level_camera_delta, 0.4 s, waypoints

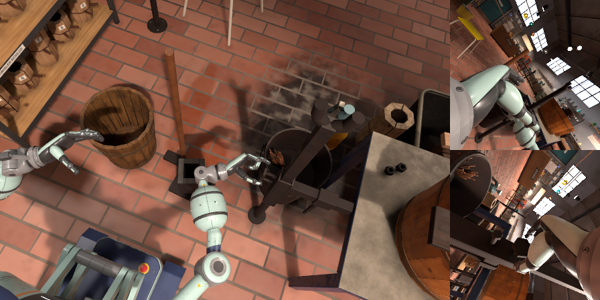R 211 1081 375, 92 0 -39, 39 -9 92, 44, tips 15 7 124, 15 88 126, 6 43 74, -10 40 66. L -340 870 348, 92 -8 -37, -37 3 -93, 96, tips 15 12 123, 21 -106 124, 4 -106 125, -13 -107 122. Camera 1719, 6 92 39, 100 -7 0

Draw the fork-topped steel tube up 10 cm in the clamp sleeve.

R500500501499500501492t500507500i500494500m500500500r500500499 L500499499500500500500
